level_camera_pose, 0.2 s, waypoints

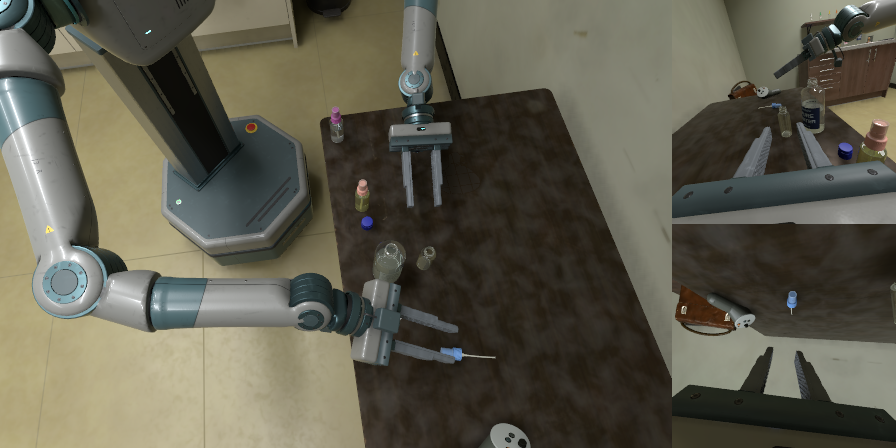R 161 755 91, 88 44 -19, 21 0 98, 40. L 154 814 392, 3 26 -97, -100 0 -3, 47. Camera 903, -4 92 39, 100 4 0
R540689273588544481521500598040 L539703348503526403400500497047

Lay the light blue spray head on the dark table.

done
